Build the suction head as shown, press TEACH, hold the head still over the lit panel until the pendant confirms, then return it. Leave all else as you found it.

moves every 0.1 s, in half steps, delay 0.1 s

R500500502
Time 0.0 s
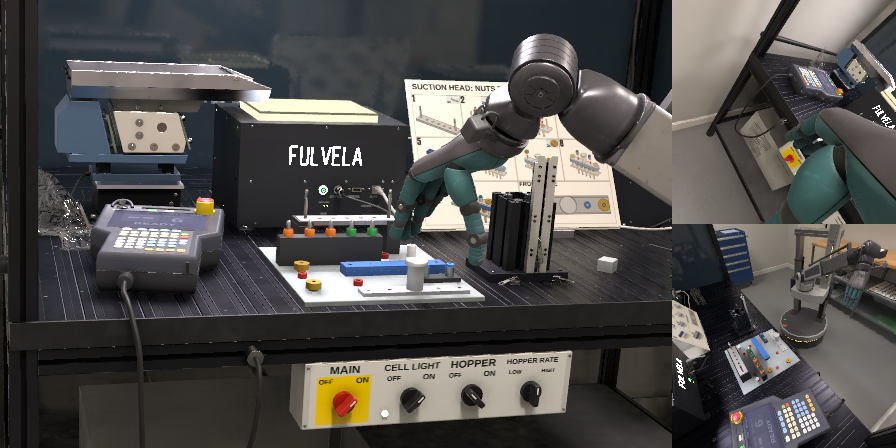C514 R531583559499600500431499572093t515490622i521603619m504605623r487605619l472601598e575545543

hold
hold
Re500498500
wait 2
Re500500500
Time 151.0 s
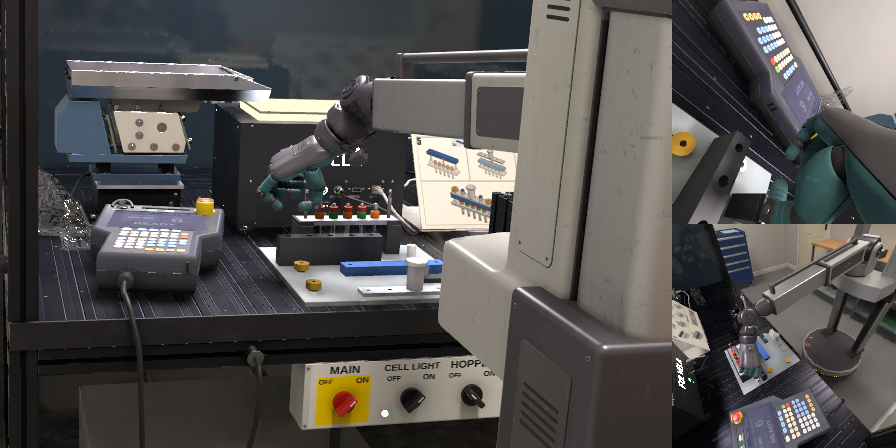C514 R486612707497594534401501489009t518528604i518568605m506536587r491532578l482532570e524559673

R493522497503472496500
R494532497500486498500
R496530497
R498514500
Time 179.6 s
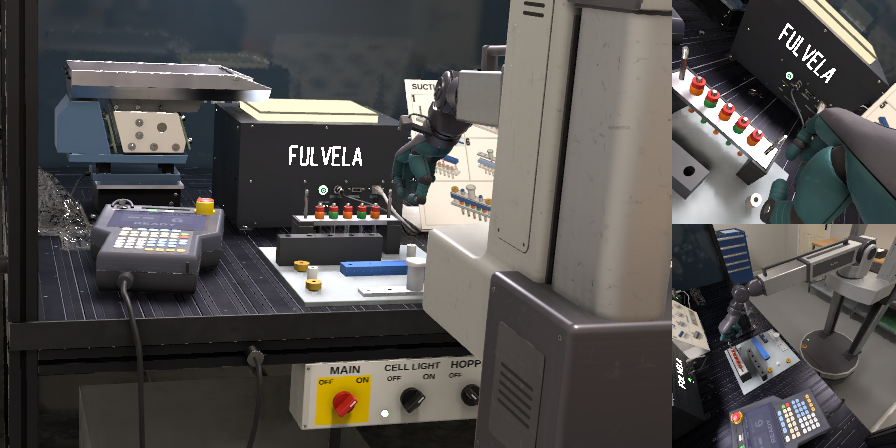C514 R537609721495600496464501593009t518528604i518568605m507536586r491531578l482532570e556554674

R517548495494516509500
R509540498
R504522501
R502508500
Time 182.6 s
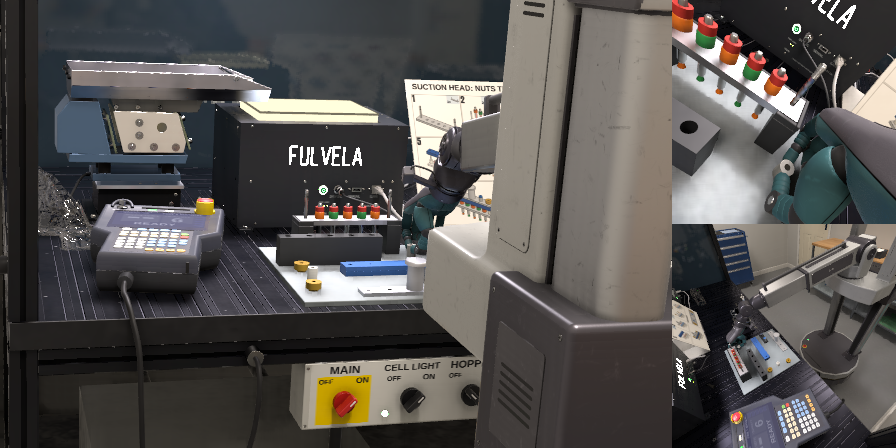C514 R539630720490599493473504596000t518534604i519559604m507533580r492530573l483531564e559573674

R500488500m500499496r500499496l501500496
R502468500m500499496r500499496
R502444500m500499496r500499496l500500498
R500424500m500500496r500500496l500500498
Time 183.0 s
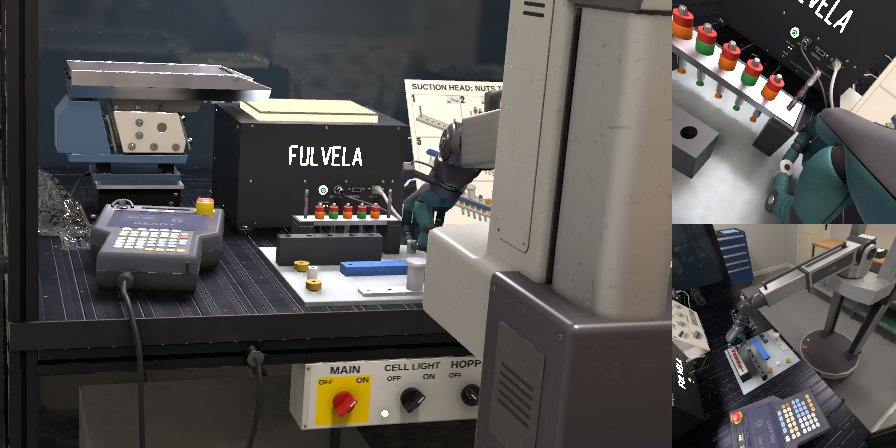C514 R539627720490599493473504596000t518535604i519560604m507532576r492529569l484530559e559571674

R493412505
R484410511500500502500
R469420523m500500498r500500497
R455436530498500502500
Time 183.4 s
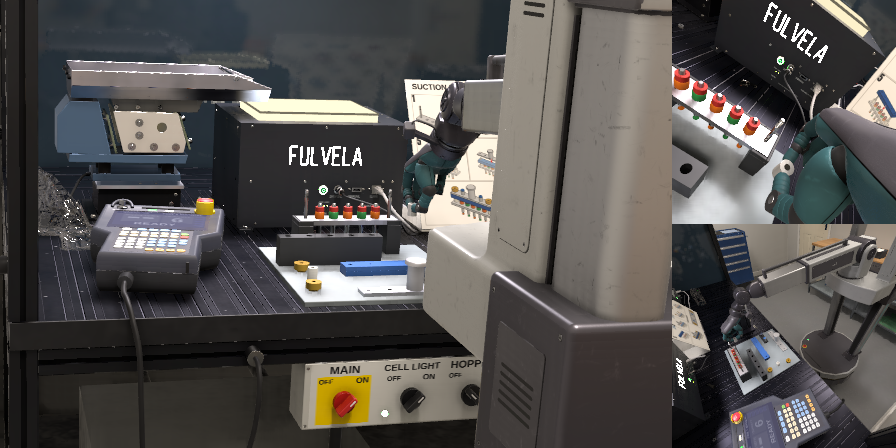C514 R538609721489599494473503596000t518535604i519560604m507532572r492528566l483530557e558556674

R455460530497500504500
R469486523
R486504511
hold
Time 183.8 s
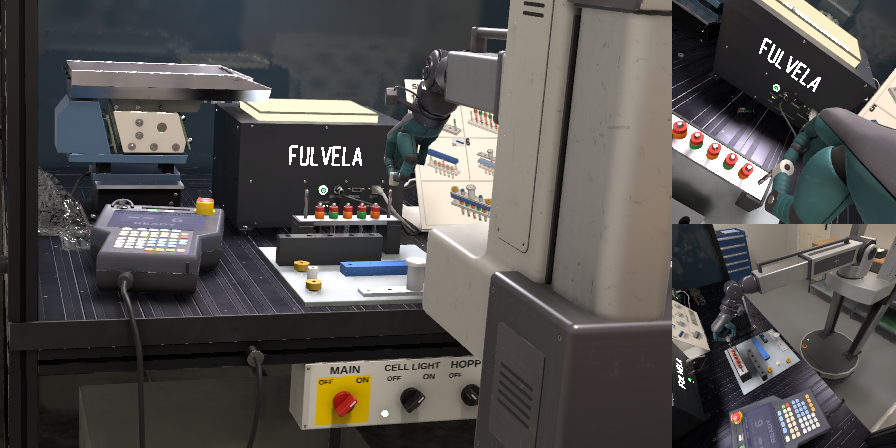C514 R529600726488599492473504596000t518535604i519560604m507532570r492528564l483530556e552548680

hold
hold
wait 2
R500502502
R500504500
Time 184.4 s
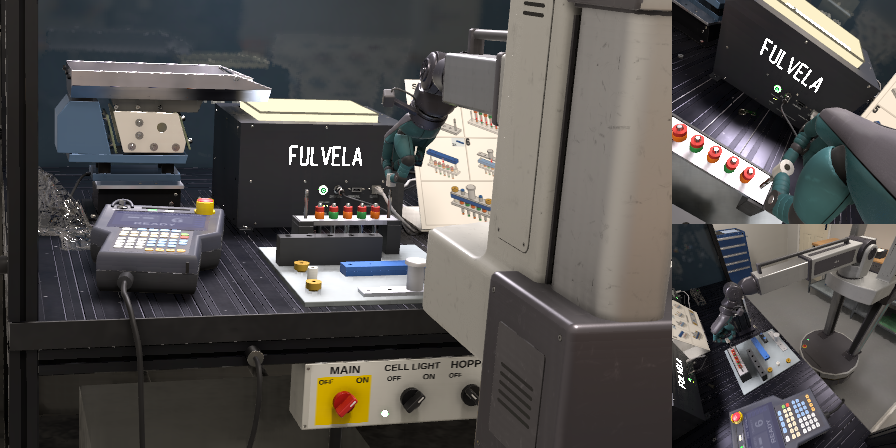C514 R529601727488599492473504596000t518535604i519560604m507532570r492528564l483530556e551549681

R502508500
R502510500
R502510502
R500510502
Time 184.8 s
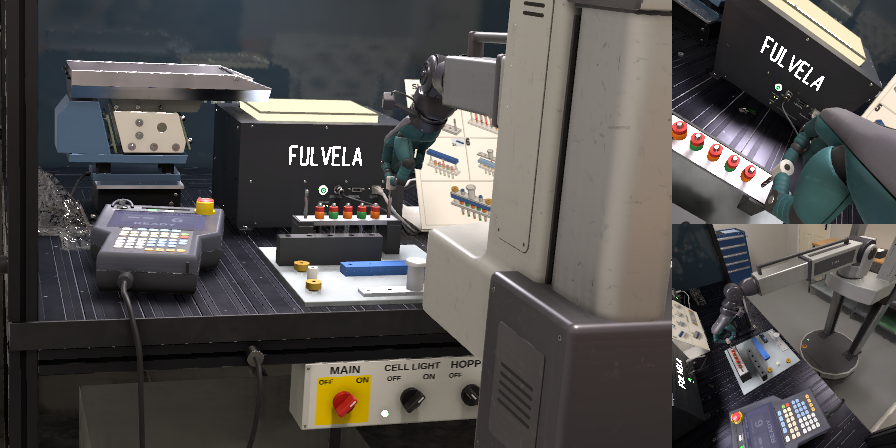C514 R529602727488599492473504596000t518535604i519560604m507532570r492528564l483530556e551550681

hold
hold
hold
R502506500
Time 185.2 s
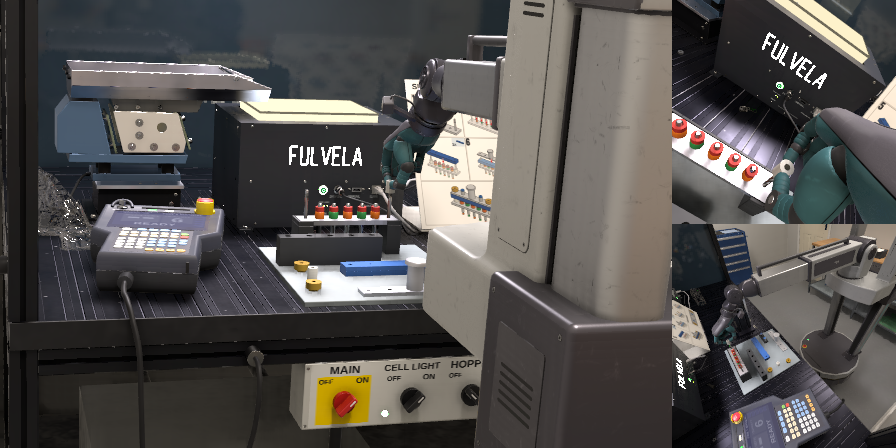C514 R529604727488599492473504596000t518535604i519560604m507532570r492528564l483530556e551551681

R502516500
R502528500
R500534500
R500536500
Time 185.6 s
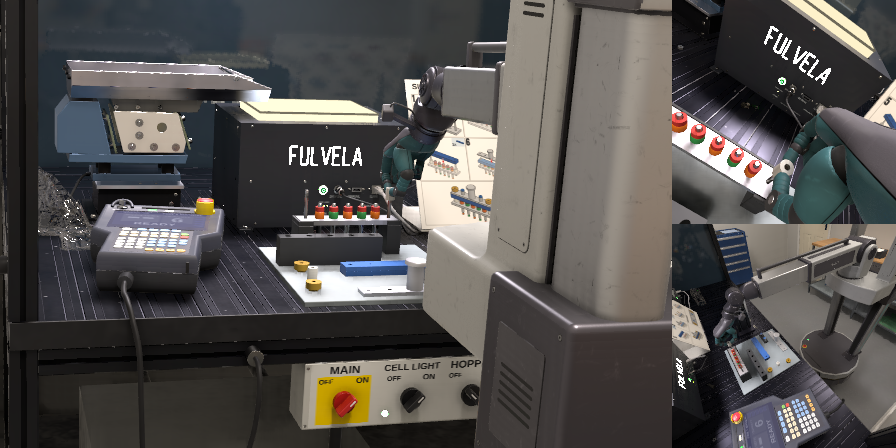C514 R529608727488599492473504596000t518535604i519560604m507532570r492528564l483530556e551554681

R502534500
R502528500
R500518500t500504498i501494497
R500508500t500501499i500498499r500500499
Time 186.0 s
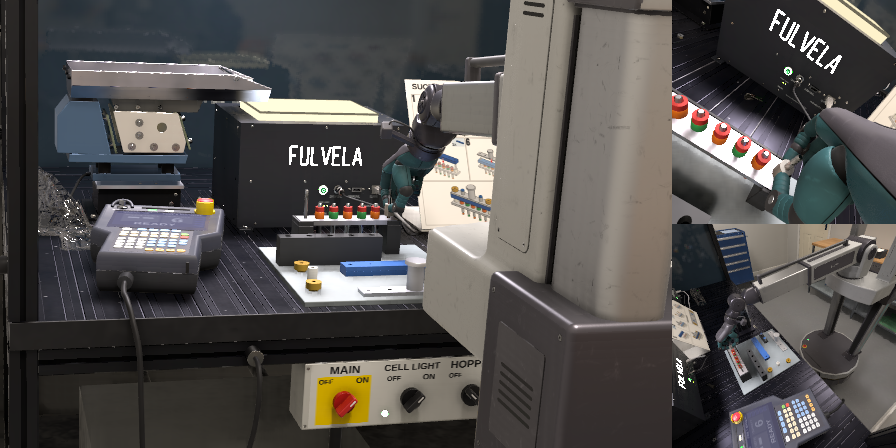C514 R529614727487599492473504596000t518535604i519560604m507532570r492528564l483530556e551560681

Rt500499500i500501500r500500499
Rr499500500
Rt500499500r499500500
Rt500499500i500501500r500500499
Rt500496501i499503500r500500499
Rt500492500i499507501m500501505r500500503l500500503
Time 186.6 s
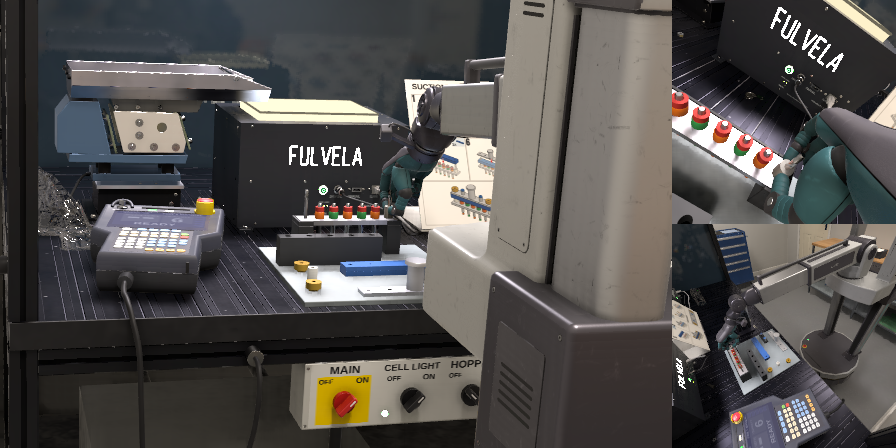C514 R529615727488599492473504596000t518533604i518562605m507532570r492528565l483530556e551561681

Rt500494500m500502509r500500505l499500508
Rt500498499m499503510r499502509l500500507
Ri500501500m499503509l500501509
Rm500501503
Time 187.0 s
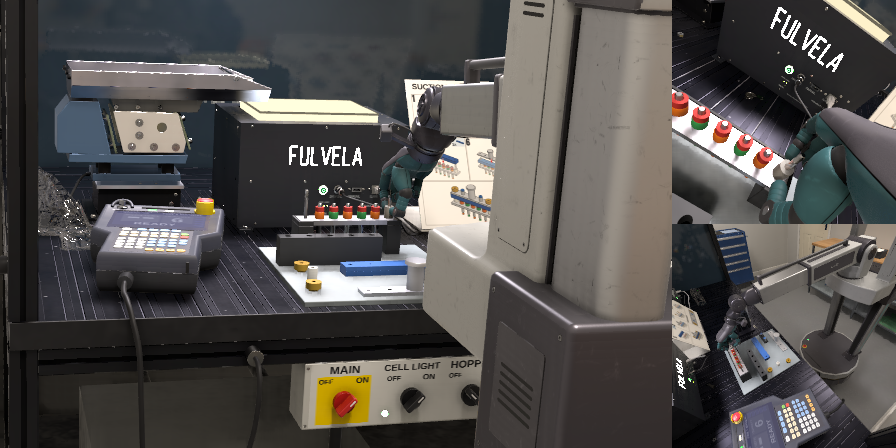C514 R529615727488599492473504596009t518527604i517568606m507534578r492528571l482530562e551561681

Rm500501503r500501503l500501505
Rm500501503r500501503l500502504
Rl500501502
R502496500m500501503l500501502
R502474500
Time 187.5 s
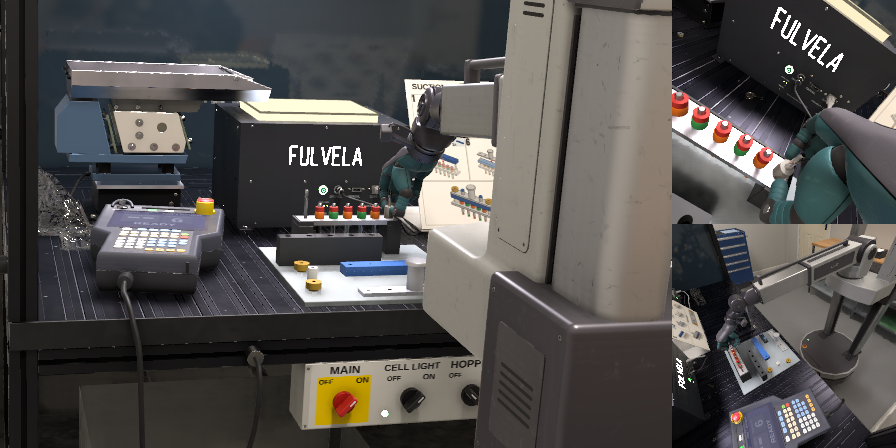C514 R529615727488599492473504596009t518528604i518568606m506536584r491531578l482532569e551561681

R500450500m500500502
R498426498
R492418488500504500500
R478452465498516498500
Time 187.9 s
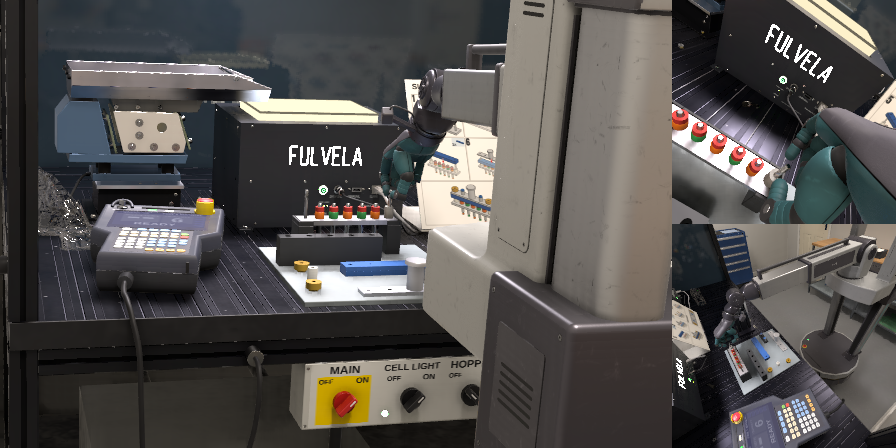C514 R529605726488599493473504596009t518528604i518568606m506536587r491531578l482532570e551552680

R464498442499530494500
R457526428499536494500
R453532426499536494500
R453534426497536493500
